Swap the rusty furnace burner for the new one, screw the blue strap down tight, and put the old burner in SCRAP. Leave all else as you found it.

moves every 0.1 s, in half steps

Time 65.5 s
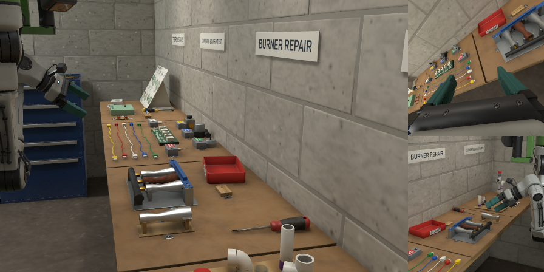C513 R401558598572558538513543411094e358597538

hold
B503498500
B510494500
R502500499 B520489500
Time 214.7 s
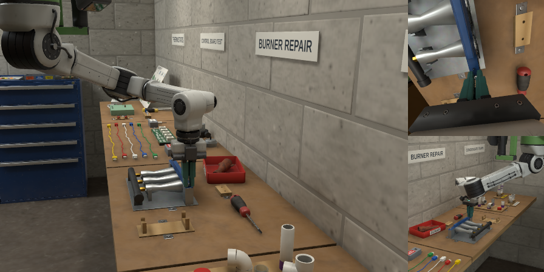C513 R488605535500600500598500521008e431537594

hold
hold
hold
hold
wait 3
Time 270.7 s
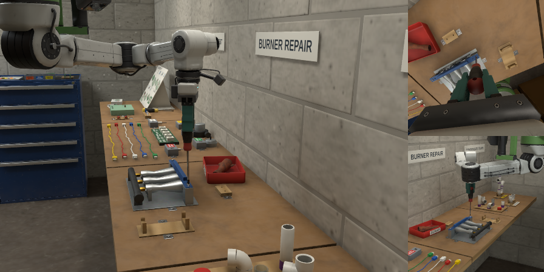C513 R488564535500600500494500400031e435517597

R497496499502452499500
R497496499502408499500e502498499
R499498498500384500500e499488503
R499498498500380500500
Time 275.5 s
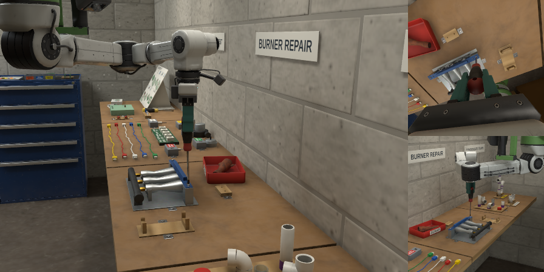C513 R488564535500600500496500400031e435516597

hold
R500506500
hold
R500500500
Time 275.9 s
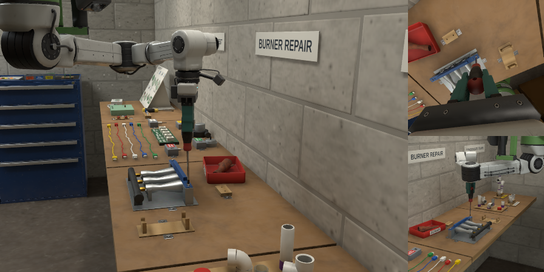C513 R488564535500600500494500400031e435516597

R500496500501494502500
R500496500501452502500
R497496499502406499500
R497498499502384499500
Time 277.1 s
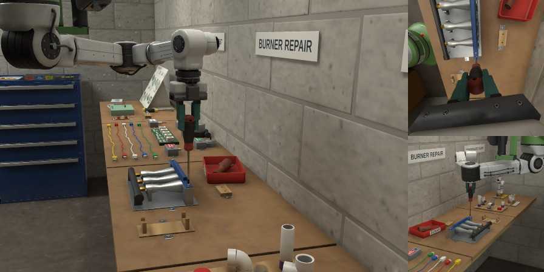C513 R488563534500600500589500546031e436516597

R500498500500378500500
R502498499500378500500e504512495
R502500499500378500500e504494498
R501500502500378500500e502486499
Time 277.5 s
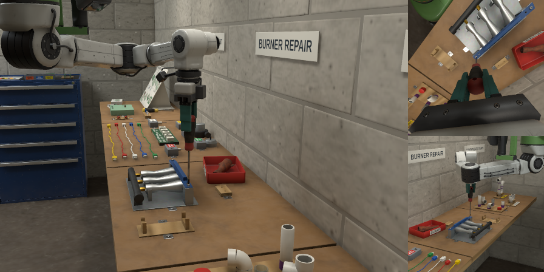C513 R489563534500600500531500595031e436517596

R501498502500380500500
R500500500500380500500e500504500
R500500500500378500500
R499498503500378500500e498496501
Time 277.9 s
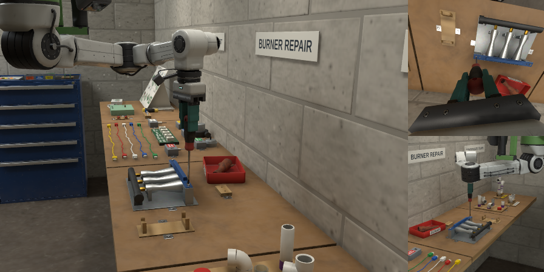C513 R489563534500600500437500577031e436517596

R499498503500378500500e500488500
R498500501500378500500
R498502501500388500500
R500504500500428500500
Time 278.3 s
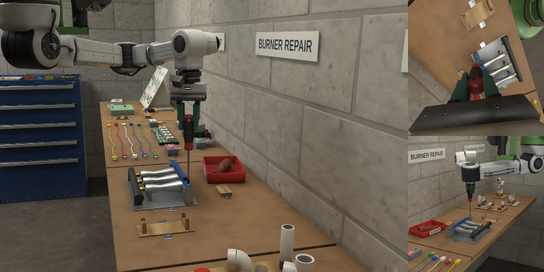C513 R489563535500600500400500502031e436517597

R500508500500480500500e498502501
R500508500501544502500e501490502
R500508500500594500500e500494500
R499506498500618500500e502494499
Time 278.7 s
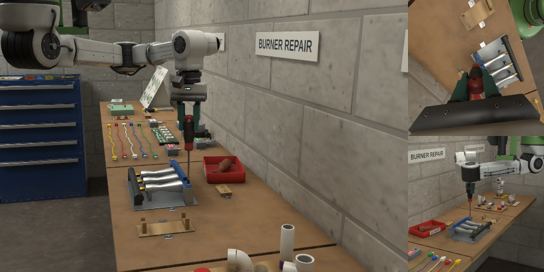C513 R489564535500600500401500512031e436517597

R499506498500624500500
R499506498501624502500
R499506498501624502500
R499506498500624500500
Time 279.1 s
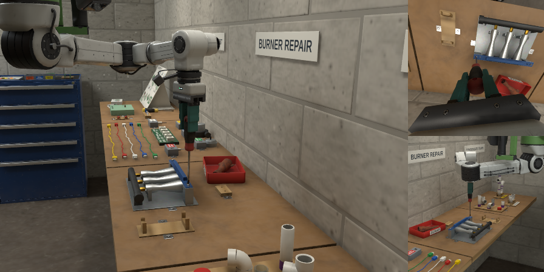C513 R489564534500600500456500590031e436516597

R497506499500624500500
R497506499500624500500
R497506499501624502500
R498506501501624502500
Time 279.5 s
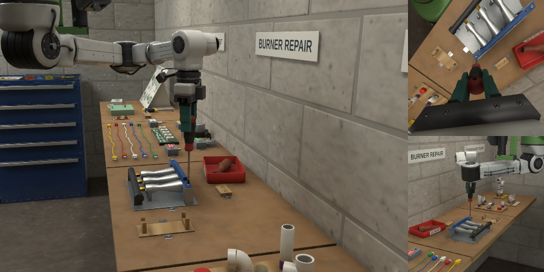C513 R489564534500600500542500591031e436516597

R498506501501624502500
R498506501500624500500
R498506501500624500500
R498506501500624500500
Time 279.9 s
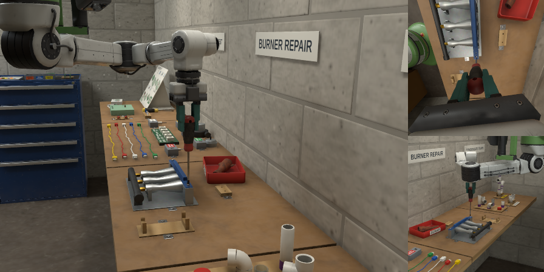C513 R488564534500600500593500536031e435516597

R498506501500624500500
R498506501500626500500
R498506501500626500500e501510497
R500506500500624500500
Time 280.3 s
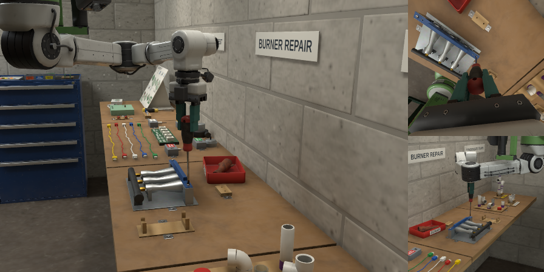C513 R488564535500600500586500449031e435516597

R501506502500624500500
R501506502500624500500
R500506500500616500500e502492499
R500506500502574499500
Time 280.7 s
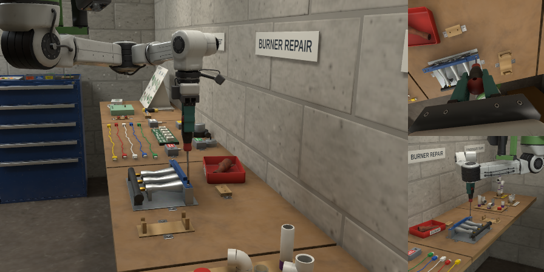C513 R488564535500600500506500400031e435516597

R500506500500530500500
hold
hold
R499500498
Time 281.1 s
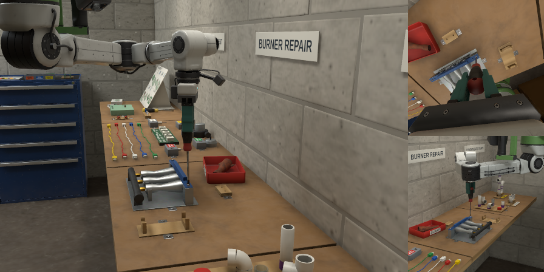C513 R488564535500600500494500400031e435515597

R499496498503494501500e504512498
R499496498501452502500e502512499
R500496500500408500500e500500500
R499498498500384500500e497494504
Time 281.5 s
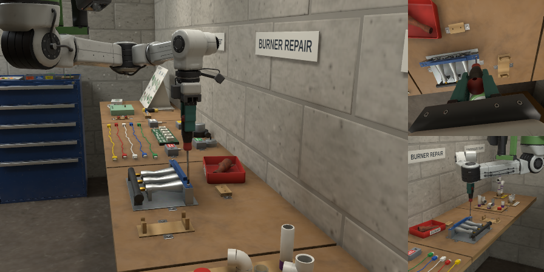C513 R488563535500600500538500407031e435517597

R499500498500380500500
R499500498500380500500
R499498498502378499500e502500499
R499498498503378501500e503486501
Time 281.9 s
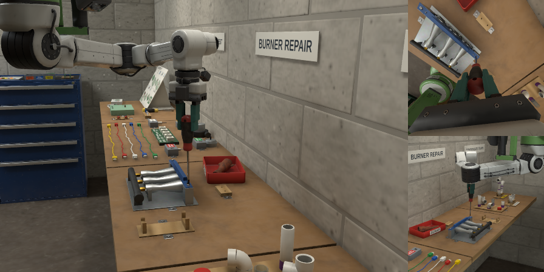C513 R488563535500600501596500471031e435517597

R502498499500378500500
R502500499500378500500e502504499
R499500498500380500500
R500500500500380500500e502492499
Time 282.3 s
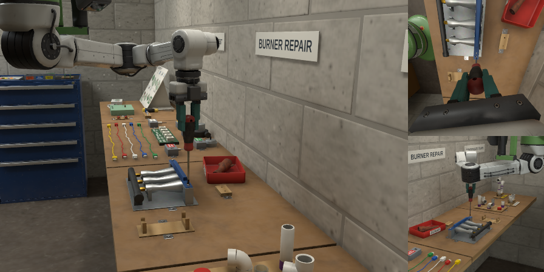C513 R488563534500600500589500546031e436517596

R502500499500378500500
R503498501500378500500e502496499
R500498500500378500500
R500498500500378500500e498506501
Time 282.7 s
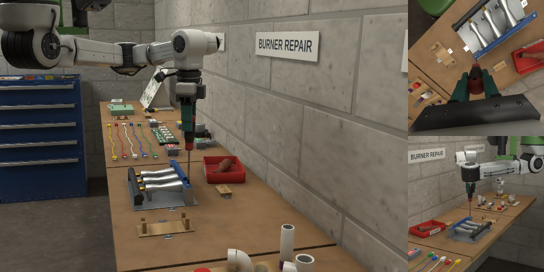C513 R489563534500600500509500600031e436517596

R500500500500380500500e502492499
R501500502500380500500
R501498502500378500500e500498500
R500500500500378500500
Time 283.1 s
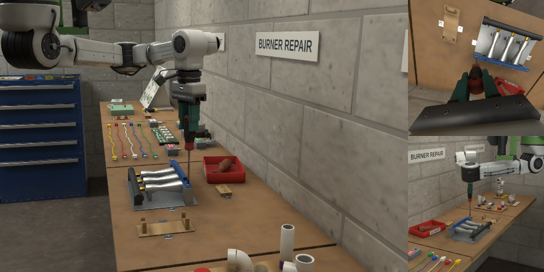C513 R489563535500600500428500570031e436517597

R500500500500378500500e498504501
R498500501500378500500e500490500
R498498501500386500500
R498502501500428500500
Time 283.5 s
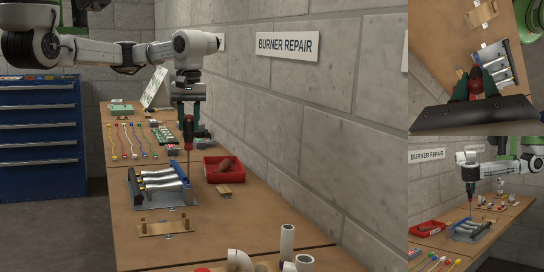C513 R489564535500600500400500494031e436516597

R500508500500482500500
R500508500500546500500e500496500
R500508500500594500500e502490499
R500506500500616500500e503504496
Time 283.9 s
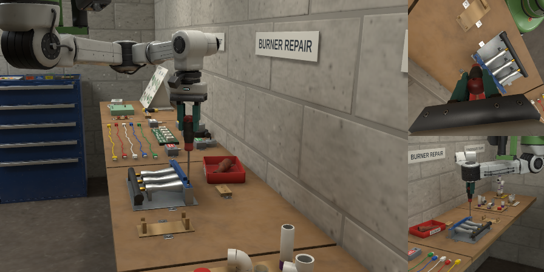C513 R489564535500600500406500533031e435516597

R499506498500622500500
R499506498501624502500
R499506498500624500500
R499506498500624500500
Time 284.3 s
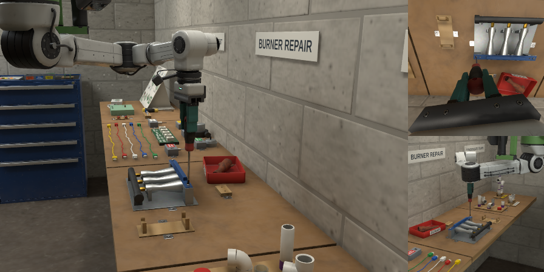C513 R489564534500600500456500590031e436516597

R499506498500624500500
R499506498500624500500
R497506499500624500500
R497506499500624500500
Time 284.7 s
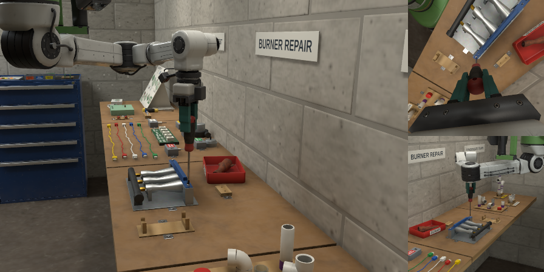C513 R488564534500600500552500585031e436516597

R498506501500624500500
R498506501500624500500
R498506501500624500500
R498506501500624500500
